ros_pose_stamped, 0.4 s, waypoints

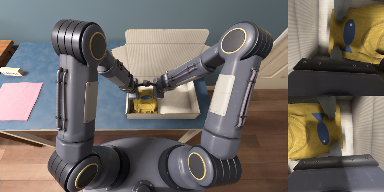R 468 -55 28, 30 26 -92, 95 -3 30, 0. L 466 39 27, 31 -19 -93, -95 -3 -31, 0. Base. Head 0 60. Camera 39 -1 737, 49 0 -87, 0 -100 0
right_pose: {position: {x: 0.4680, y: -0.0552, z: 0.0282}, orientation: {x: 0.689, y: 0.696, z: 0.201, w: 0.018}}
right_gripper: {position: 0.0000}
left_pose: {position: {x: 0.4659, y: 0.0389, z: 0.0272}, orientation: {x: -0.696, y: 0.694, z: -0.179, w: 0.045}}
left_gripper: {position: 0.0000}
base: {forward: 0.0000, left: 0.0000, turn_left: 0.000}
head: {pan: -0.001, tilt: 1.051}

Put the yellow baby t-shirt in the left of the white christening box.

right_pose: {position: {x: 0.4803, y: -0.0555, z: 0.0285}, orientation: {x: 0.689, y: 0.696, z: 0.201, w: 0.018}}
right_gripper: {position: 0.0002}
left_pose: {position: {x: 0.4790, y: 0.0379, z: 0.0267}, orientation: {x: -0.698, y: 0.692, z: -0.182, w: 0.038}}
base: {forward: 0.0000, left: -0.0004, turn_left: 0.000}
